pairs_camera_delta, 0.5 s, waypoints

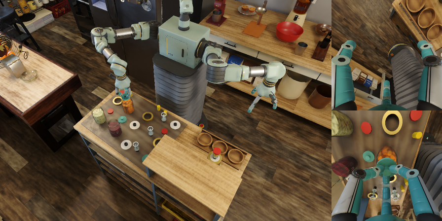R -258 -102 1414, 1 62 79, 89 -36 27, 13, tips 0 -15 146, 13 8 146, -13 6 146. L 514 -42 1219, 1 62 79, -77 51 -38, 142, tips 0 82 147, 71 -41 147, -71 -41 147. Base. Camera 1221, -1 -62 -79

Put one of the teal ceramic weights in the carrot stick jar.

R: position x=+1 y=+9 z=+12 grip=-13 thumb thumb_x=+0 thumb_y=+12 thumb_z=-6 index index_x=-15 index_y=-8 index_z=-9 middle middle_x=+14 middle_y=-10 middle_z=-10 | L: position x=+0 y=+0 z=+0 | base forward=+0 left=+0 turn_left=+0.0
